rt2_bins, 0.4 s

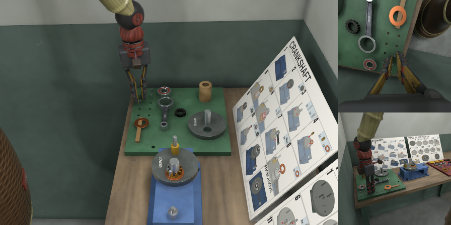R 581 210 49, 0 -1 -100, -100 9 0, 13. Camera 418 -713 743, 21 74 -64, 95 -31 -4

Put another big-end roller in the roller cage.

0 127 129 122 128 128 128 230
